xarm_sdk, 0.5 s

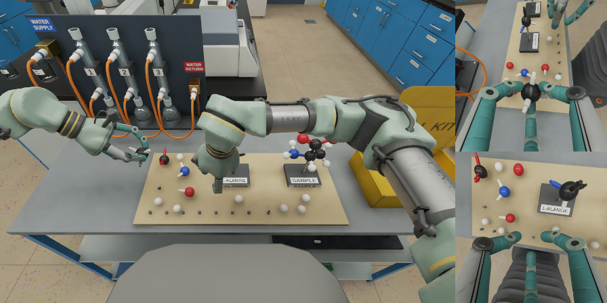R 431 36 924, 22 13 -97, -37 -91 -20, 38, tips 0 -27 146, 23 14 147, -23 14 147. L 488 241 945, 13 -67 -73, -87 -44 24, 29, tips 0 22 146, 19 -11 146, -19 -12 145. Base. Head 0 48. Camera 105 3 1384, 66 0 -75, 0 -100 0
right.set_servo_cartesian([431.0, 35.7, 924.0, -168.2, -9.0, -23.8])
right.set_gripper_position(227)
right.move_thumb(0.0, -27.1, 146.4)
right.move_index(23.0, 13.7, 146.9)
right.move_middle(-23.3, 13.5, 146.7)
left.set_servo_cartesian([487.9, 240.6, 945.1, 161.6, -39.5, -51.3])
left.set_gripper_position(171)
left.move_thumb(0.0, 22.2, 145.6)
left.move_index(19.1, -11.4, 145.8)
left.move_middle(-19.2, -11.7, 145.2)
base.move(0.0, 0.0, 0.0)
head.move(0.1, 48.1)

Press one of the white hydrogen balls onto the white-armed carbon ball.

right.set_servo_cartesian([426.8, 166.5, 858.7, -164.3, -2.1, -22.2])
right.set_gripper_position(229)
right.move_thumb(0.0, -27.2, 146.8)
right.move_index(23.3, 14.0, 147.0)
right.move_middle(-23.6, 13.2, 147.0)
left.set_servo_cartesian([498.5, 281.0, 948.8, 157.0, -44.3, -48.1])
left.set_gripper_position(79)
left.move_thumb(1.0, 15.9, 142.6)
left.move_index(9.5, -7.5, 141.8)
left.move_middle(-8.7, -5.8, 140.1)
base.move(0.0, 0.1, 0.0)
